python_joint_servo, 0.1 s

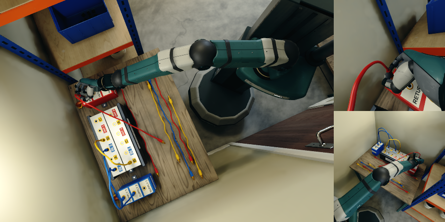R joints 59 67 56 -7 81, 537 -715 132, 86 -27 -43, -36 -92 -15, 2, tips 19 34 106, 19 56 107, 6 45 63. Torso joints 657. Base. Camera 522 -269 1032, -11 -6 -99, -42 91 -1
arm.servo_j([1.023, 1.170, 0.978, -0.127, 1.411])
arm.gripper.move(0.002)
arm.move_thumb(0.019, 0.034, 0.106)
arm.move_index(0.019, 0.056, 0.107)
arm.move_middle(0.006, 0.045, 0.063)
torso.move(0.657)
base.move(0.000, 0.000, 0.000)

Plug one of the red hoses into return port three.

arm.servo_j([1.023, 1.169, 0.905, 0.073, 1.464])
arm.gripper.move(0.000)
arm.move_thumb(0.021, 0.051, 0.097)
arm.move_index(0.023, 0.040, 0.097)
arm.move_middle(0.006, 0.045, 0.062)
